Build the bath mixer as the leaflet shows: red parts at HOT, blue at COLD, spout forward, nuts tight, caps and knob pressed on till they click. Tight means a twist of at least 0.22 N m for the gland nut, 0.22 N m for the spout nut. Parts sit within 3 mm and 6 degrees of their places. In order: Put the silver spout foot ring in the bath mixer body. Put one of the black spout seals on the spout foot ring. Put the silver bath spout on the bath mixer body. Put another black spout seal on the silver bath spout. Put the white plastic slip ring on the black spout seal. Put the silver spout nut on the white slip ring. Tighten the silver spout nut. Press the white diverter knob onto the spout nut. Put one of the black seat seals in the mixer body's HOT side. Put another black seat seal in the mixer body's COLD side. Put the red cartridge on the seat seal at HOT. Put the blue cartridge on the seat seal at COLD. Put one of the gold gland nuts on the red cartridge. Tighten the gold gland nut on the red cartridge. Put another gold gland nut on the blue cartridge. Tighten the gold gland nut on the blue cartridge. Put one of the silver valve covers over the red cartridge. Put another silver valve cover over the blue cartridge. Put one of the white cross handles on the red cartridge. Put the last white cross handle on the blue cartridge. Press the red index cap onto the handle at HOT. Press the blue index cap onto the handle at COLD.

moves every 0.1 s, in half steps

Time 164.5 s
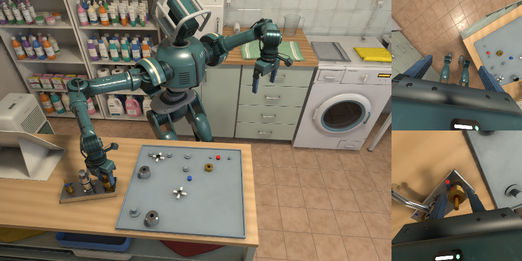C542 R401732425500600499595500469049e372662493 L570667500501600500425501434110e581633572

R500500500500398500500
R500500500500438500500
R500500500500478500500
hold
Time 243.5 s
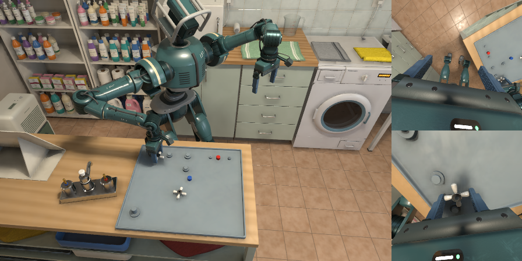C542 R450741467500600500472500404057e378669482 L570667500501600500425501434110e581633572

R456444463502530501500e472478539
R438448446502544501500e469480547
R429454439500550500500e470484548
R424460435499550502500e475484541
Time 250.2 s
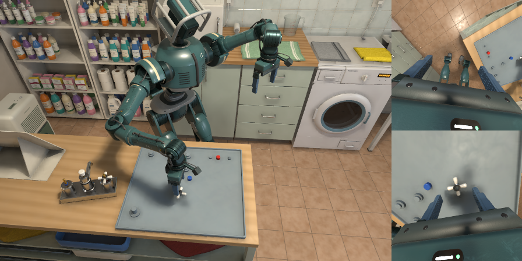C542 R479731417500600500476500403072e417686458 L570666500501600500425501434110e581633572

hold
hold
hold
hold
R498522499500504500500
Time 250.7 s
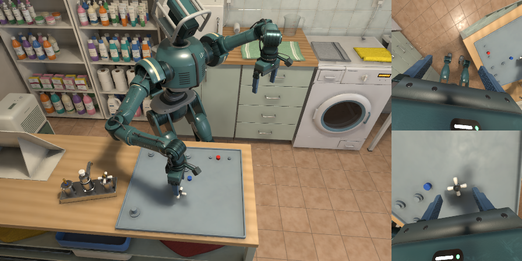C542 R479732417500600500476500403072e416686458 L570667500501600500425501434110e581633572

R498542499501506498500
R498552499
R501548498500502500500
R500538500
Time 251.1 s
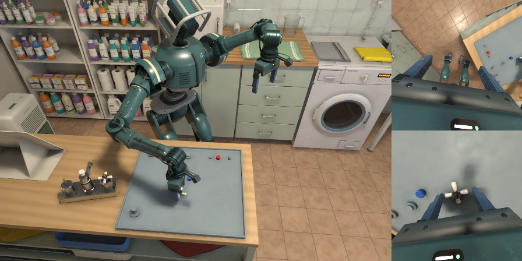C542 R478742417500600500473500404072e416689459 L570667500501600500425501434110e581633572

R500526500
R500512500
hold
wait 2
R500500500500500500470
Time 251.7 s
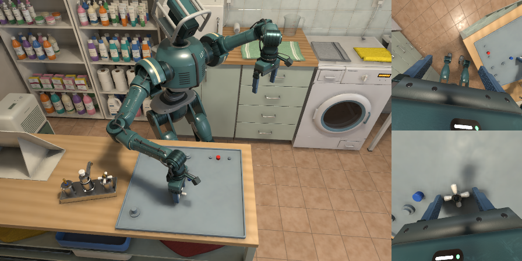C542 R479745417500600500473500404072e416690459 L570667500501600500425501434110e581633572

hold
hold
hold
hold
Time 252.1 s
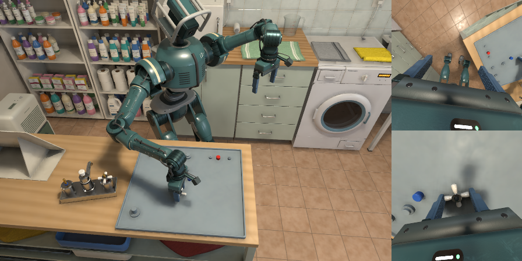C542 R478745417500600500473500404058e416690459 L570667500501600500425501434110e581633572

hold
R497486500
R494464501
R474448500500506500500
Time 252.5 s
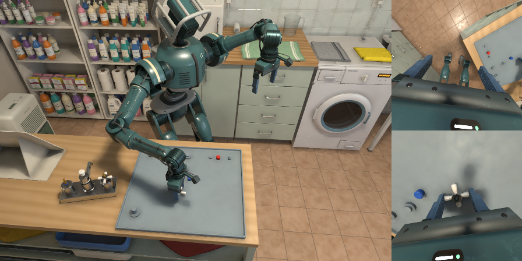C542 R478741417500600500473500404057e416689459 L570667500501600500425501434110e581633572

R440444501500518500500
R412448502500526500500
R401458503502528501500
R398462504502530501500
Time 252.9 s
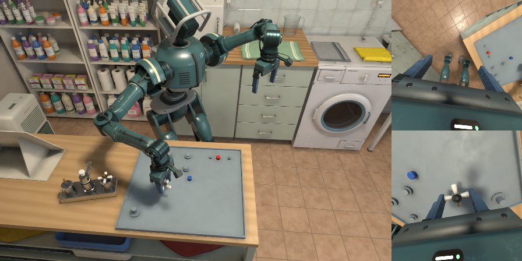C542 R461730417500600500457500410057e402683464 L570666500501600500425501434110e581633572

R398464504500530500500
R396464502500530500500
R399464502502530501500
R396464502502530501500
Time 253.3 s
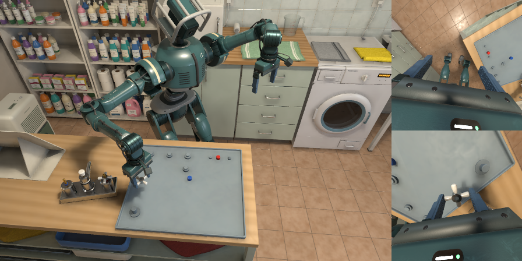C542 R438722418500600500437500422057e388675473 L570666500501600500425501434110e581633572

R398464504500530500500
R398462504500530500500
R398462501500530500500
R398464501500528500500
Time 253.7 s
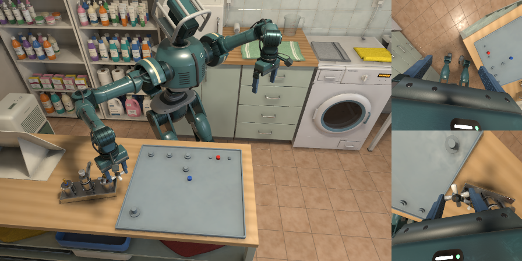C542 R416714418500600500421500438057e378668483 L570667500501600500425501434110e581633572

R399464502502526501500e476486534
R404468503500526503500
R412478502499530502500
R412488502500530500500
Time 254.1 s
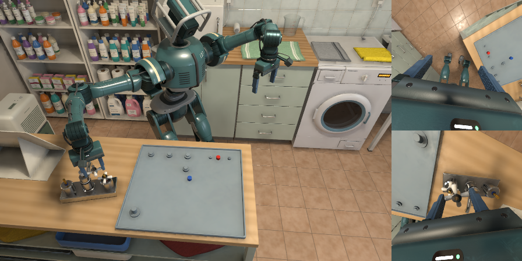C542 R395708419500600500410500456057e373664490 L570666500501600500425501434110e581633572

R402494502500526500500
R396498502500524500500
R398500504499524502500
R412512502500524503500
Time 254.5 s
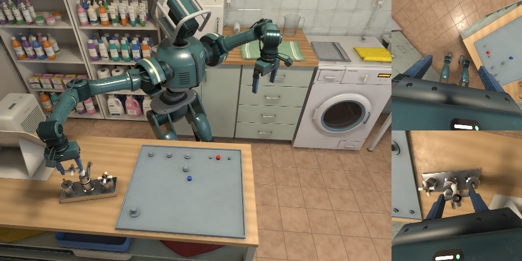C542 R375707419501600500404501472057e371662493 L570667500501600500425501434110e581633572

R428530502500522503500
R453540501500516500500
R479534501
R494524501
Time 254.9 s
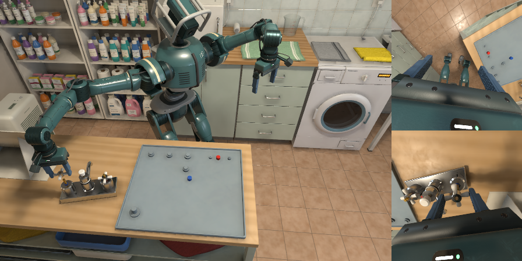C542 R362714419501600500401501486057e371663494 L570666500501600500425501434110e581633572

R500514500
hold
R500502500
hold
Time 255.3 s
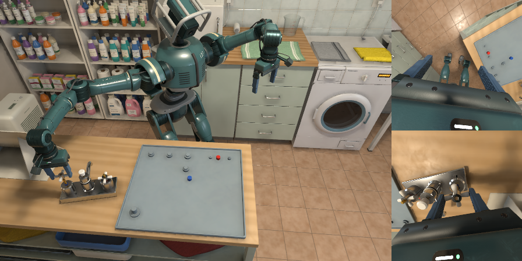C542 R361716419500600500401500486057e371663494 L570667500501600500425501434110e581633572

hold
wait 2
R500512500
R499522502
R499522502
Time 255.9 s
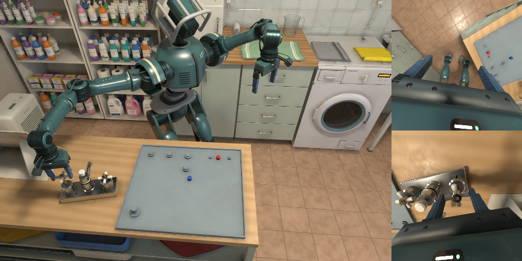C542 R361719419500600500401500486057e371663494 L570667500501600500425501434110e581633572

R499520502499502502500
R500528500
R500536500500500500500
R500530500
